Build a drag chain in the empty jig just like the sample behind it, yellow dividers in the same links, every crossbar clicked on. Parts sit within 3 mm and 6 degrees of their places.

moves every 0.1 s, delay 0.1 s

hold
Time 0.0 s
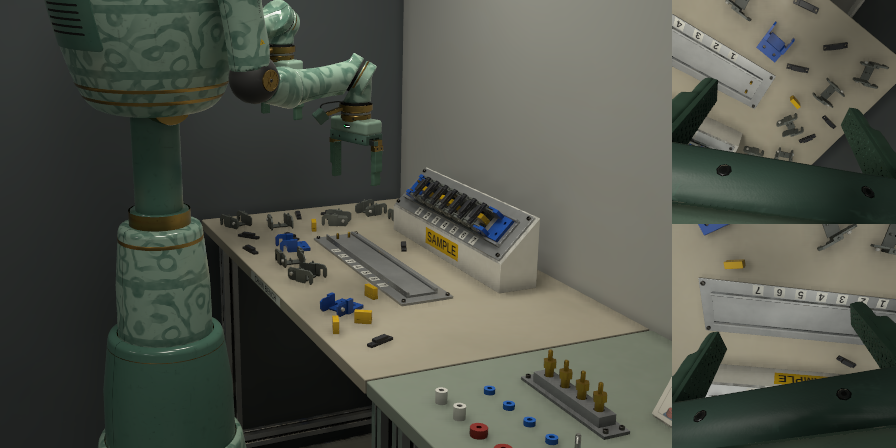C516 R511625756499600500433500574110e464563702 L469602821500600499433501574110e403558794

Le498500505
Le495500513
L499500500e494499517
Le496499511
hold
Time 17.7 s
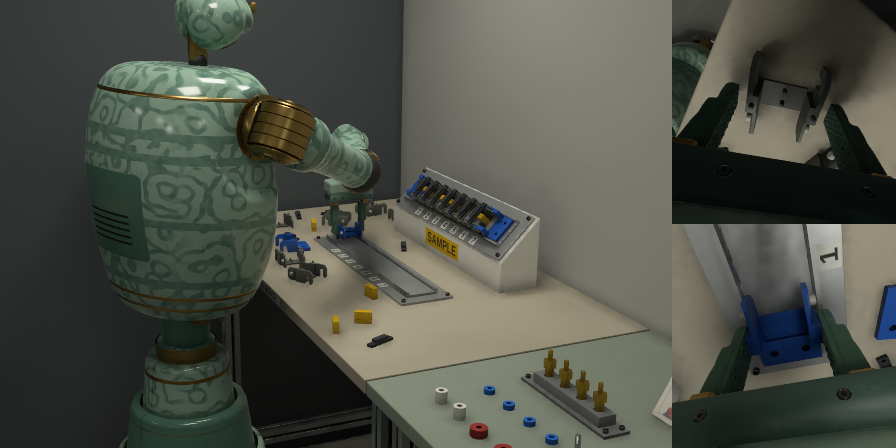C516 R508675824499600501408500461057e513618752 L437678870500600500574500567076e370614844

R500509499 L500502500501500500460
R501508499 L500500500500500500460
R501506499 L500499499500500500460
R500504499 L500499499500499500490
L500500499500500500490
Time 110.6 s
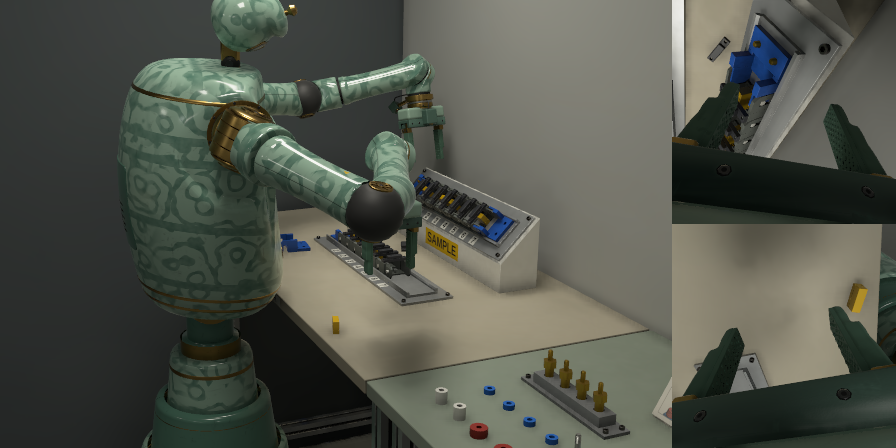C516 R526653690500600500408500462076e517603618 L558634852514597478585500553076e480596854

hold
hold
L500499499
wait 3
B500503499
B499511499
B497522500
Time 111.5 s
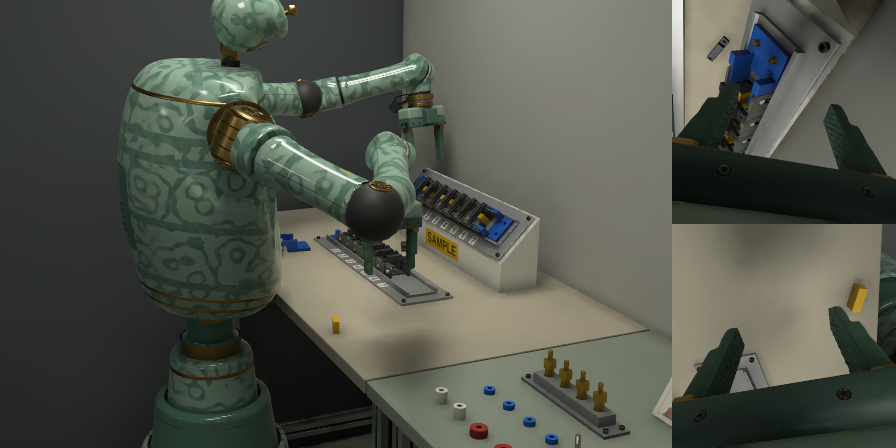C516 R526653690500600500408500462076e516603620 L558634852513597478585500553076e480596856

B495532500
B494540500
B494545499
B494546499
L500500499 B494543499
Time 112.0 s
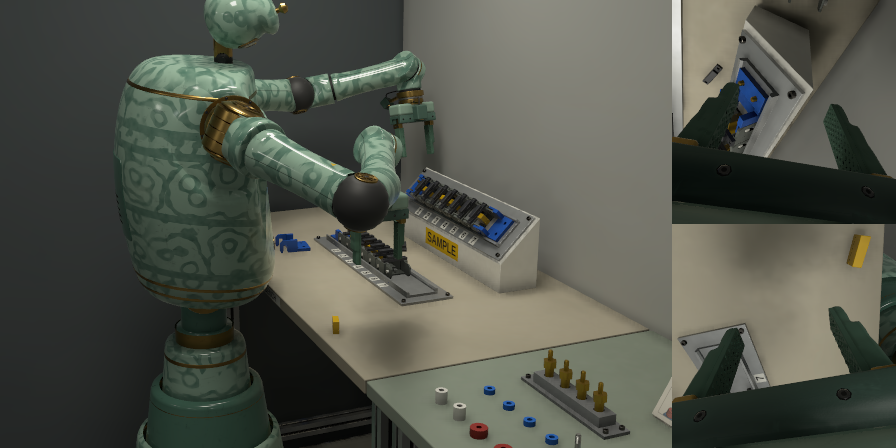C516 R519652708500600500408500462076e509603639 L552634870514597478585500553076e473596875

B495536500
B496527500
B498516500
hold
hold
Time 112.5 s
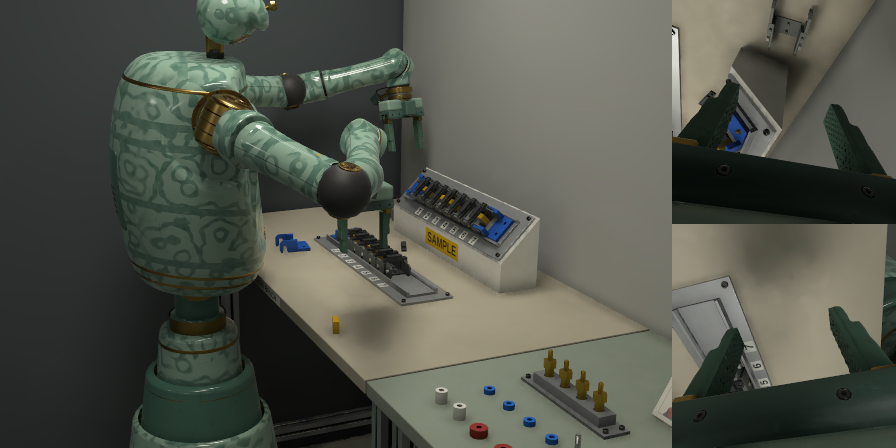C516 R514652722500600500408500462076e505603650 L547634884514597478585500553076e470596887

L500499499
hold
hold
hold
hold
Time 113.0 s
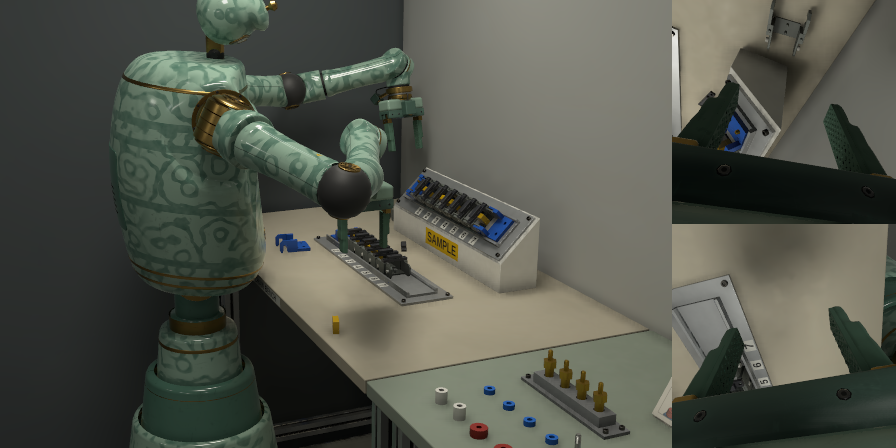C516 R515652722500600500408500462076e505603650 L547634884513597478585500553076e470596887

hold
hold
L499507500
L499517500
L499533500
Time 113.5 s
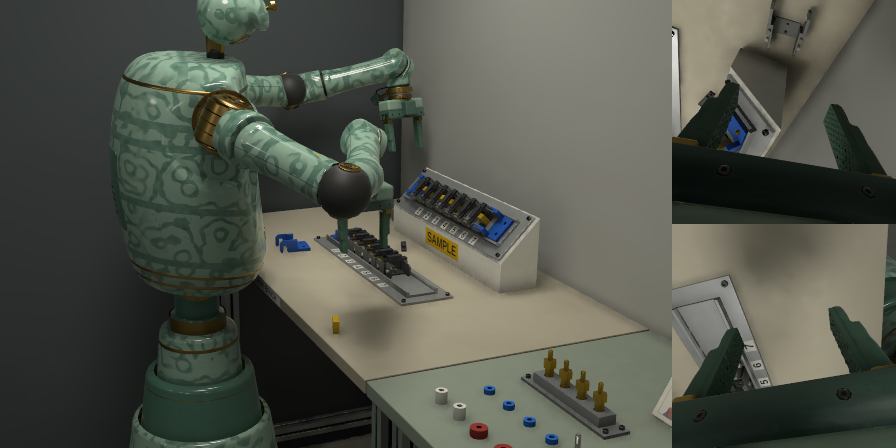C516 R515653722500600500408500462076e505603650 L547636884513597478585500553076e469598887

L498547501
L498555501
L498555500
L498545500
L499531500500499499500
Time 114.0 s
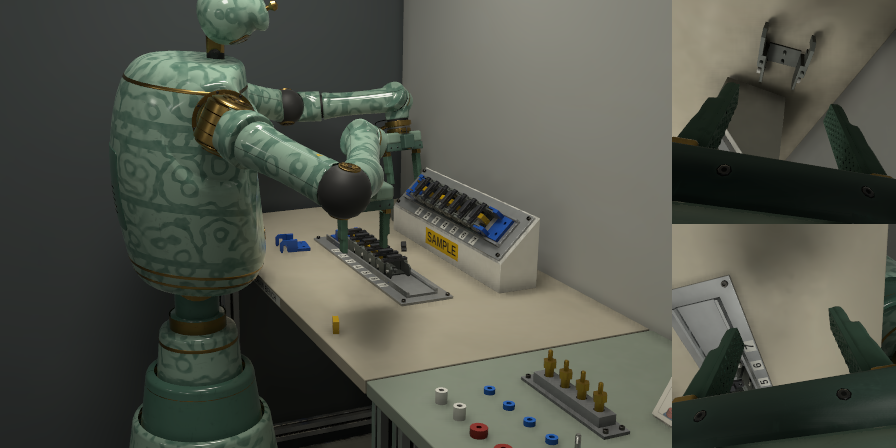C516 R515653722500600500408500462076e505603650 L547662884513597478585501553076e468610884

L499515500
L499505500
hold
hold
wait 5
L499508498500502500500
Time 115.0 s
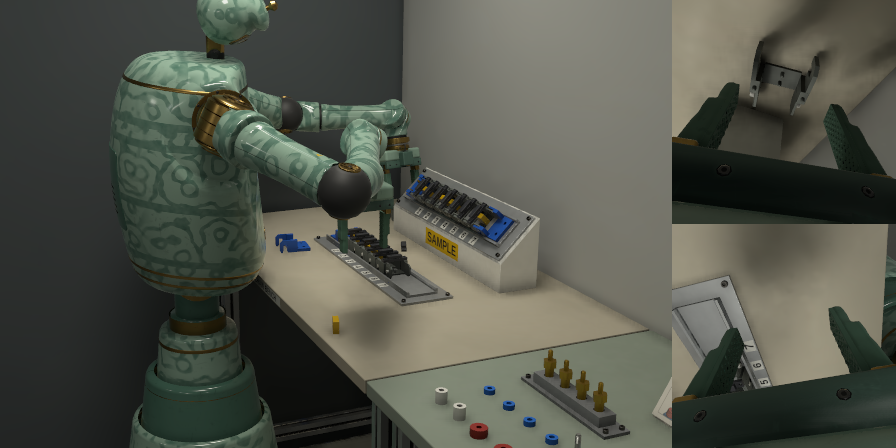C516 R515653722500600500408500462076e505603650 L546668885514597478584500554076e467612884

L498516495500504500500
L499520494
L501518496
L502515496
L502510497500500500460
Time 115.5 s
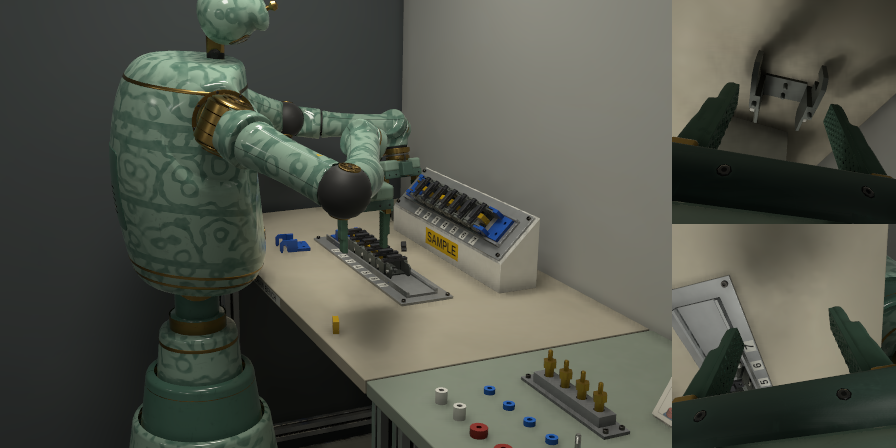C516 R515653722500600500408500462076e505603650 L546676882513597478586500550076e469616881

L500505499500500500460
L500501500500500500460
L499500500500500500490
L499497501500500500490
L497483504500500500490
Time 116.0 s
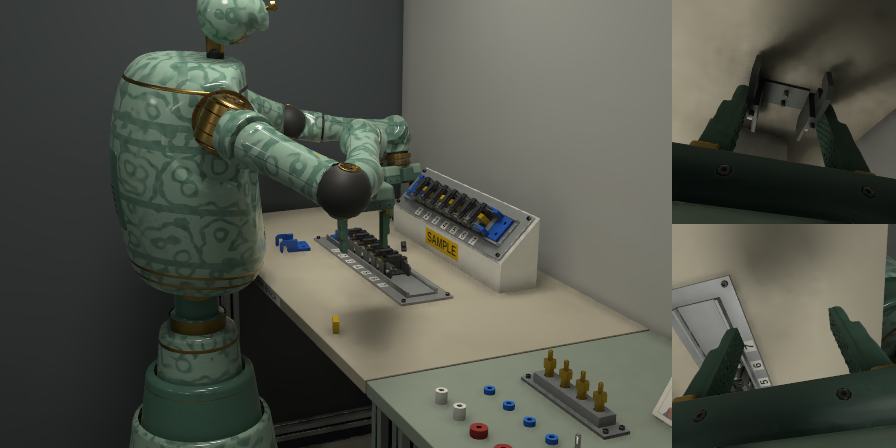C516 R515653722500600500408500462076e505603650 L547678882513597477586500550057e469616881

L496462506
L494431500
L492412488
L488424472500501501500
L485451459500502501500
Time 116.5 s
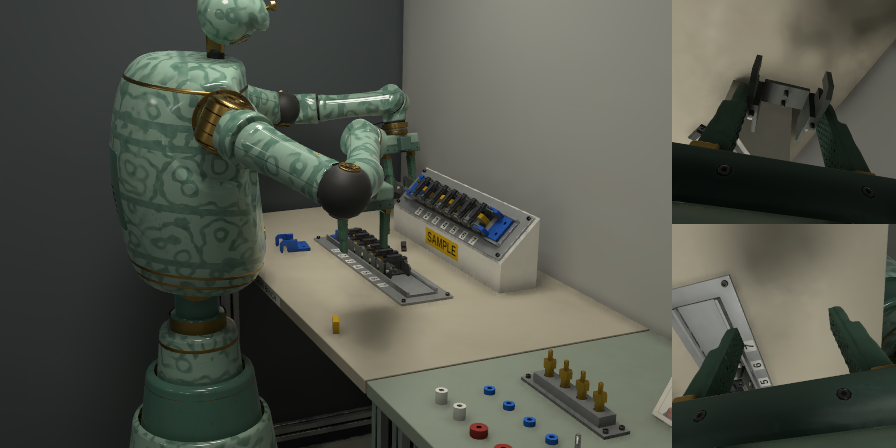C516 R515652722500600500408500462076e505603650 L544648880514596478586499551057e464603888

L483477450500502501500
L483492445499502501500
L484499441499502501500
L487500439499503501500
L489499437
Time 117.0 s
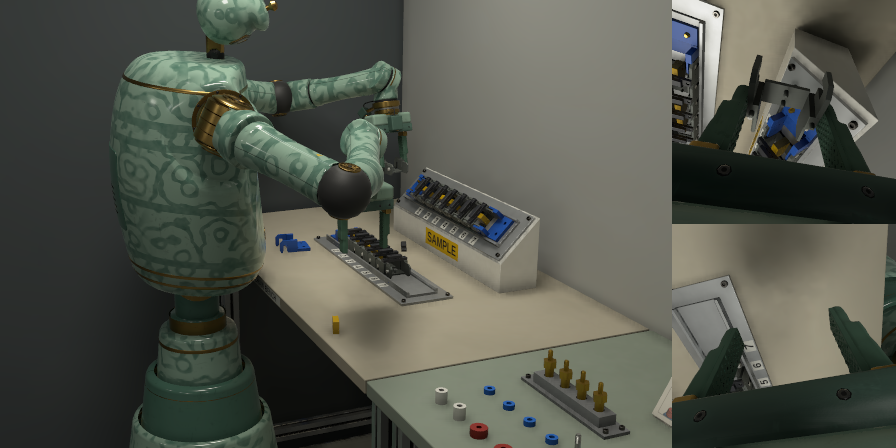C516 R515653722500600500408500462076e505603650 L536639853513597478588499548057e464602889

L490499436499502500500
L492500435500502500500
L495500433500502500500
L497499431500502500500
L499499431499502500500
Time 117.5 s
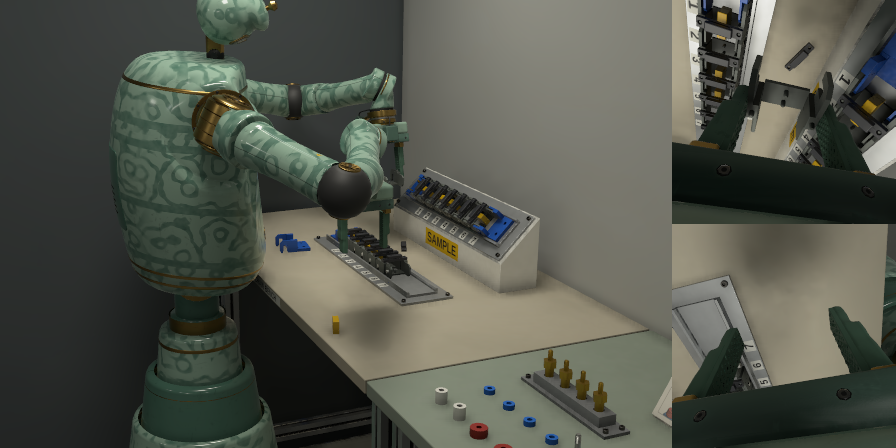C516 R515653722500600500408500462076e505603650 L533639818511597477589500545057e478603878

L500499429499502500500
L502499427500502499500
L504499425500502499500
L506502425499502499500
L508515426499502499500e522511437
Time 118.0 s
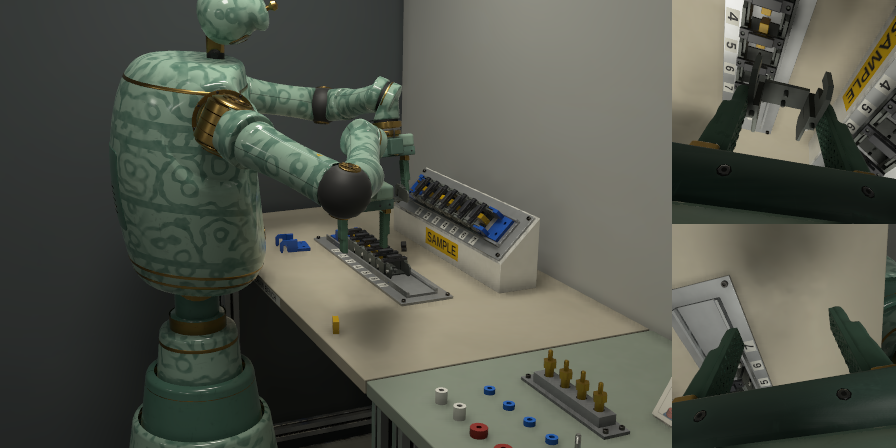C516 R515653722500600500408500462076e505603650 L535639780510597477591500541057e497601852

L508532431499502499500e513523437
L506552447
L504561467
L502543485
L500517496
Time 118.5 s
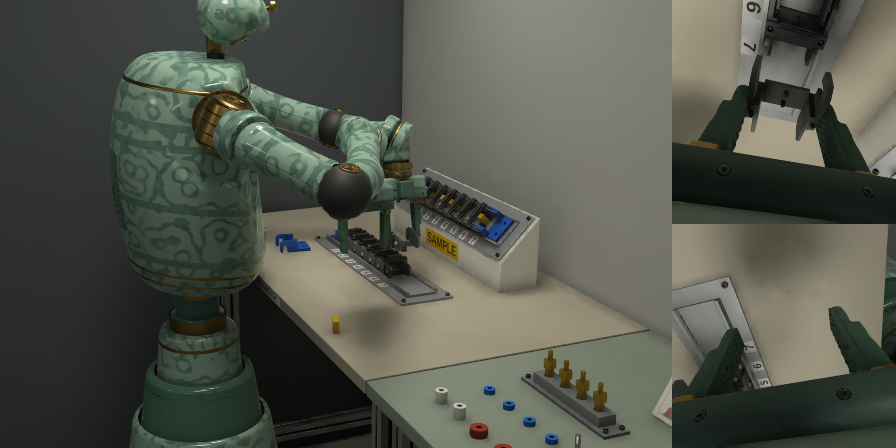C516 R515653722500600500408500462076e505603650 L538661753509597477592501539057e499615829

hold
hold
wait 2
L500500501
hold
hold
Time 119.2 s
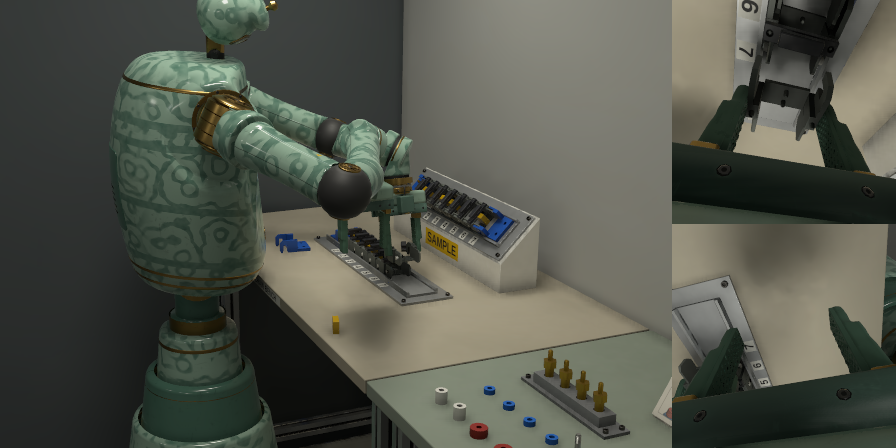C516 R515653722500600500408500462076e505603650 L538663753510597476592500540057e499616830

L500500500
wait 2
Le503493502
Le508478504
L500499501e511466506
L500499502e510462504
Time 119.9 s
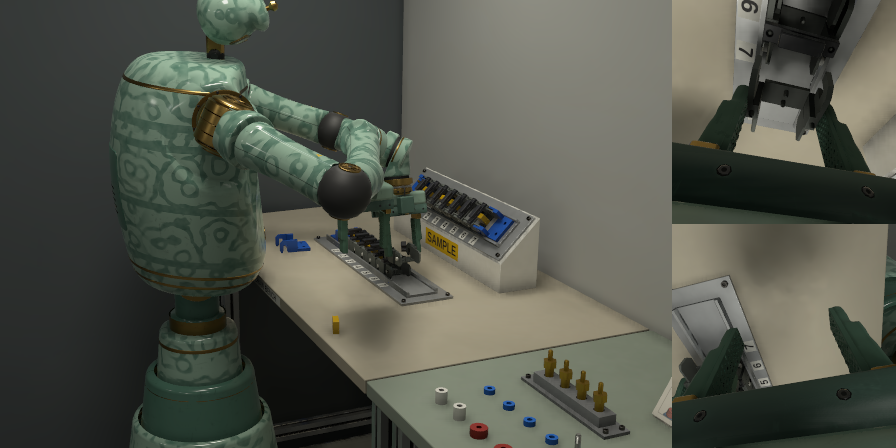C516 R515652722500600500408500462076e505603650 L538663752511597476592500539057e501608831

L499500503500500501500e509462501
Le507461498
Le506461494
L500499501e504463491
L500499501e502476492
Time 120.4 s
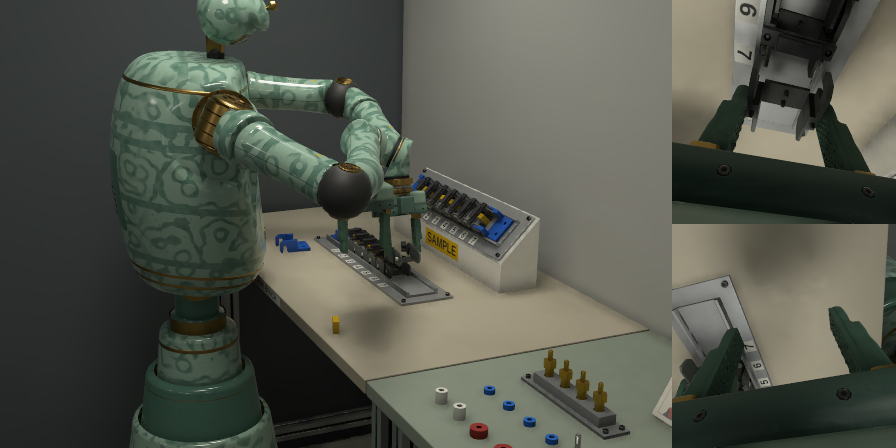C516 R515653722500600500408500462076e505603650 L538664753510597476592500539057e505588829

hold
hold
hold
L500506500500502499500
L500512500500503499500
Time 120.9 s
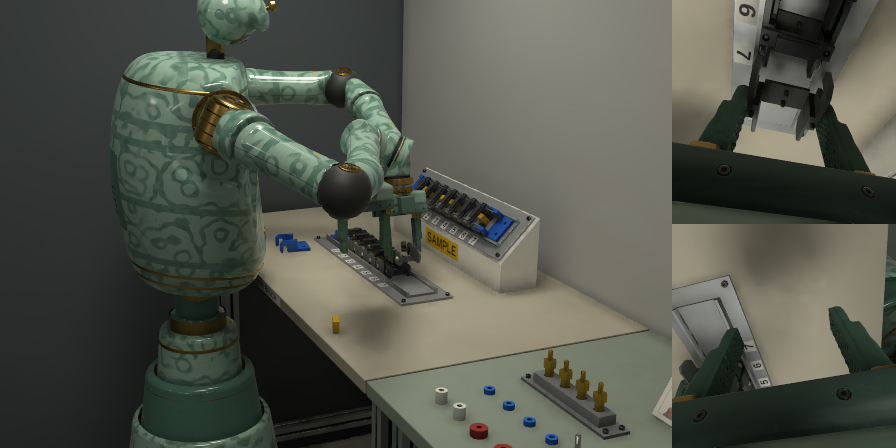C516 R515653722500600500408500462076e505603650 L539664753510597476593500538057e505587828

L500514500500503499500
L499512500
L498510499
L497508499
L499509500500498500500
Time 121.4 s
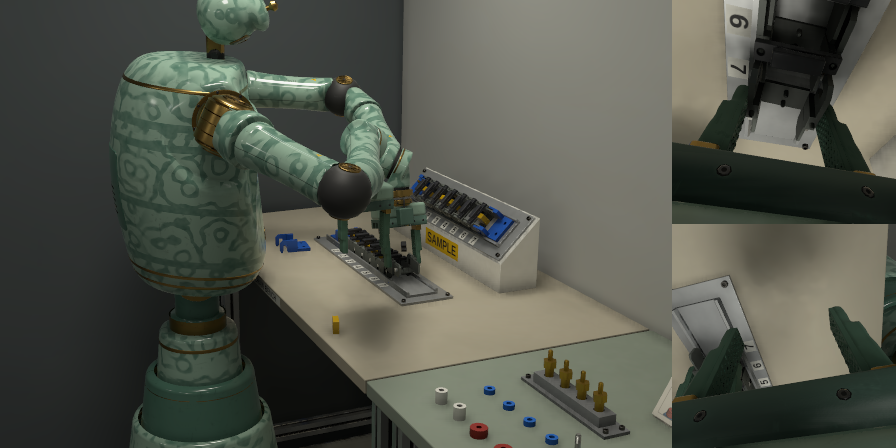C516 R515653722500600500408500462076e505603650 L538670752510596476594499535057e505591827

L500510500499497500500
L500512500
L500514500
L501512500
L500503501501499500500
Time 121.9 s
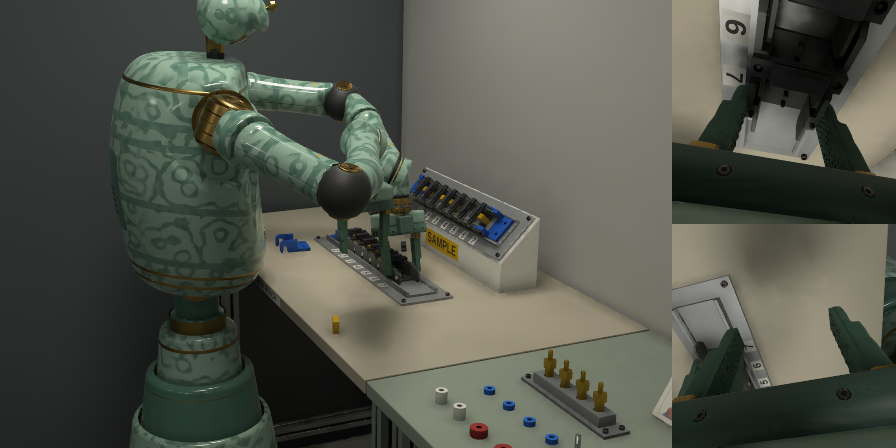C516 R515653722500600500408500462076e505603650 L538674752510596474593500538057e504594827

hold
hold
L500502501501500500510
L500500501501500500512
hold
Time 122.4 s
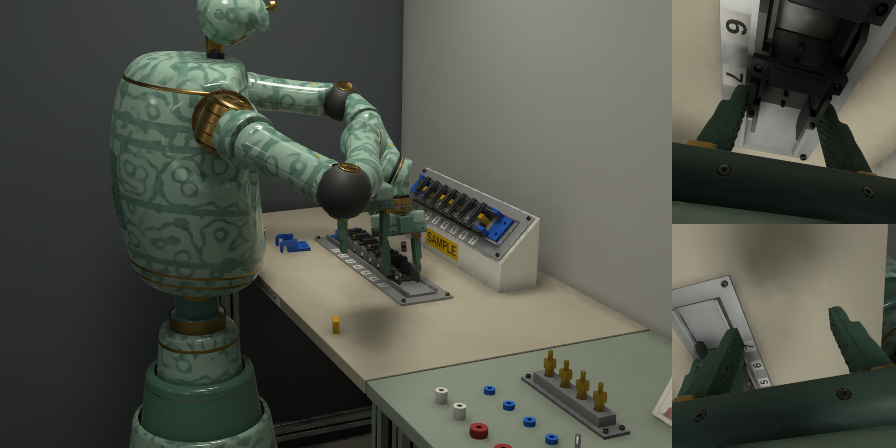C516 R515653722500600500408500462076e505603650 L538675752510596475592500538069e504594827

R499500499500500500460 L500495500
R497502494501502500460 L500482500
R494505486503504501460 L500469502
R488510472506507502486 L500474509500496500500
R483515460508510502500 L500489519500490500500
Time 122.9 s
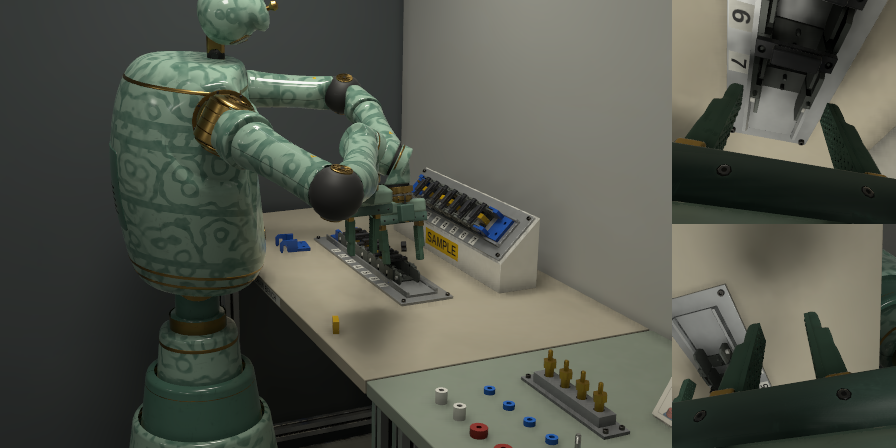C516 R512655716498600505405500467032e497602643 L539665754511596476592499540069e505588830

R480518452509512502500 L500498537500481500500e496483528
R480519450510513502500 L501499555501473500476
R481519451510512502500 L501499567501467500500
R483519455509512501500 L501500572500465500500
R488517466507509500500 L501500573500464500500
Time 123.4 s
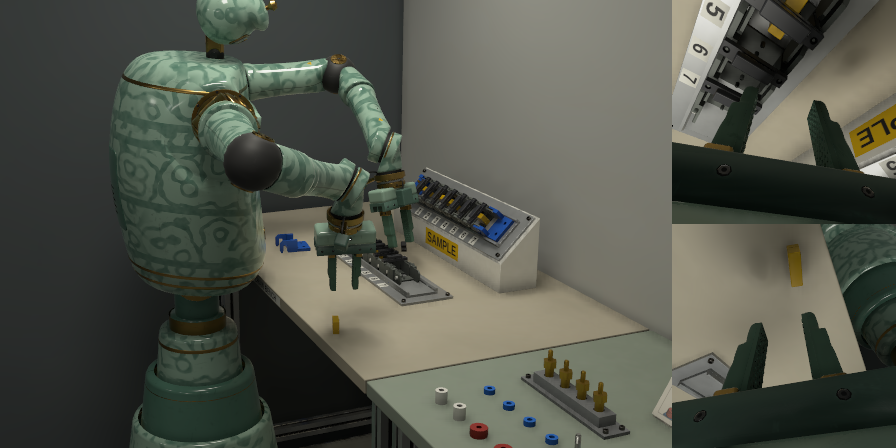C516 R503665691497598522401500489032e464580627 L539665782521596484562500578045e500578849

R493514479504506500500 L500500573501464501500
R497508490502503500500 L500502570501466501500
L500505564500469500500
L500507547501477500500e483510528
L499508530501485500500e489512518
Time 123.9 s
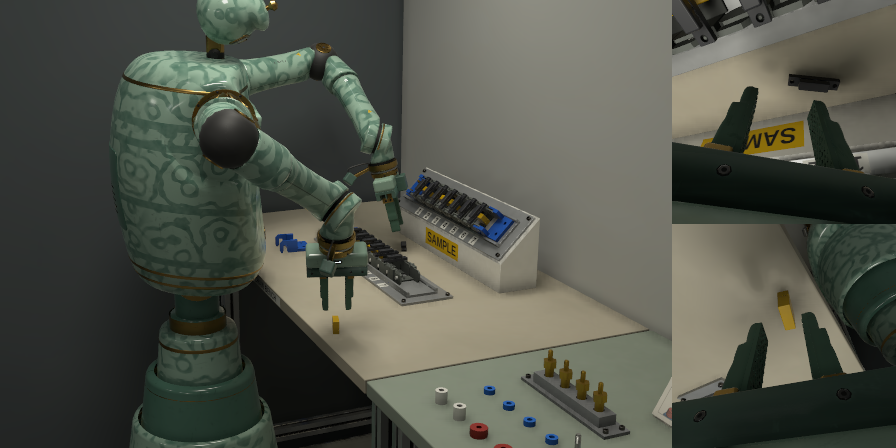C516 R501669685499597526400500495032e460576626 L539666815526596497511501599045e489577868

L500506514501493500500
L500502504
hold
R499500500 L499500500500500500500
R499501501
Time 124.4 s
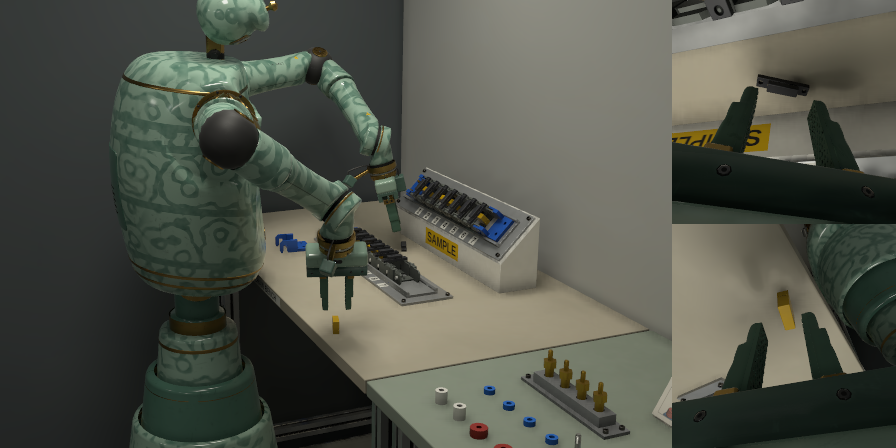C516 R501669685499597526400500495032e460576626 L539668819526597499504500600045e488578870

R499508505500499500500
R498516509
R498521508
R499520506
R499515505 L500499500
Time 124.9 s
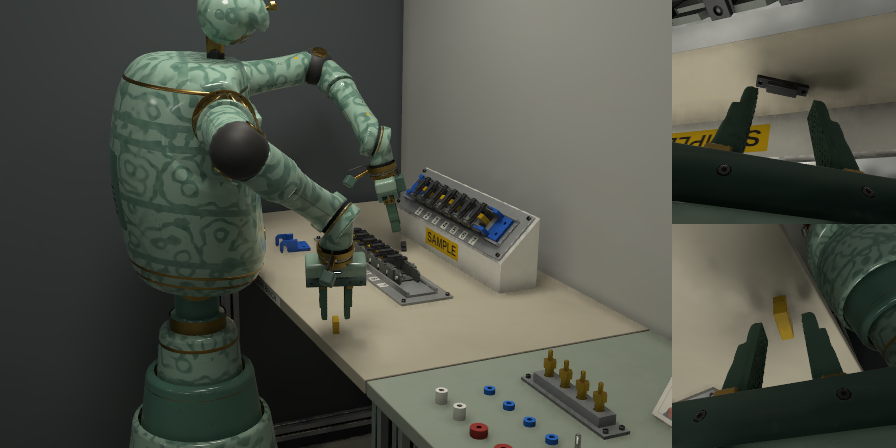C516 R500677688499597526400500494032e465582626 L539668819526597499504500600045e488578870

R500510503500500500468
hold
hold
hold
R499497500
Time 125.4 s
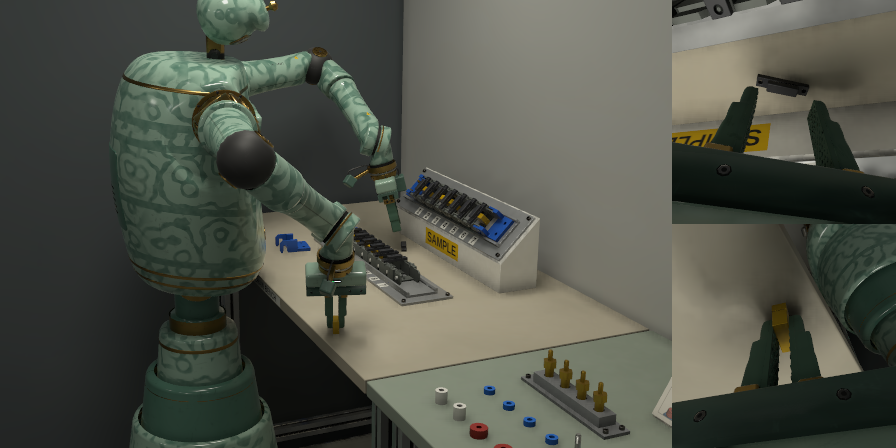C516 R500680689498597526400500494011e466584627 L539668819526597499504500600045e488578870

R500482496
R501467493
R503465500500499500500
R507471513500497501500
R517481531500495501500
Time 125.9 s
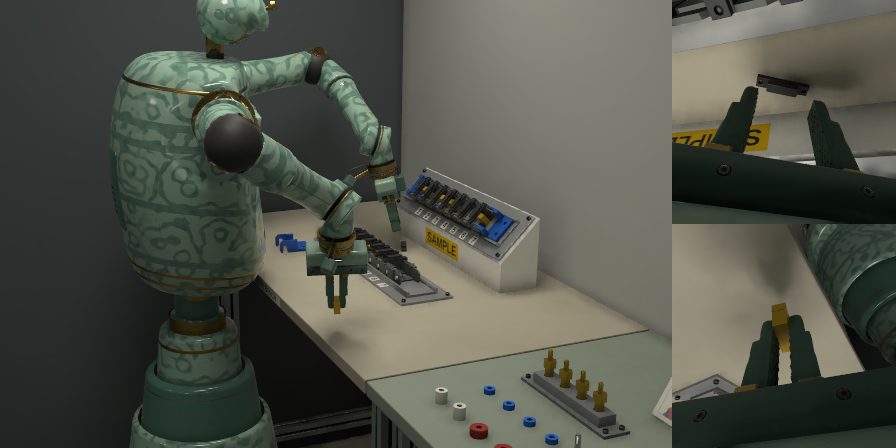C516 R502666689498597526400500492011e463578626 L539668819526596499504500600045e488578870

R525489546500493500500
R530494555500492500500
R532497558501492500500e559554528
R533499560501492499500e562544539
R533499560500492499500
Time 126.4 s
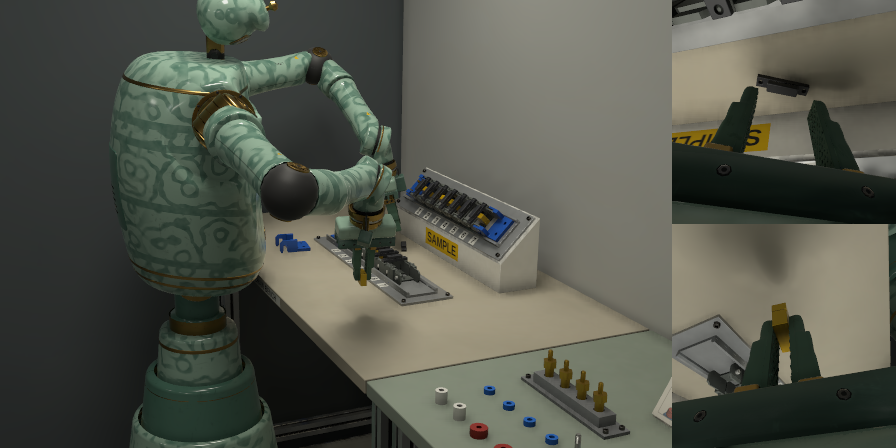C516 R517664717494596526402499478011e489603638 L539668819526597499504500600045e488578870

R532499560500492499500
R532499559500492499500
R531500556500492499500
R528502551500492500500
R520503538501495499500
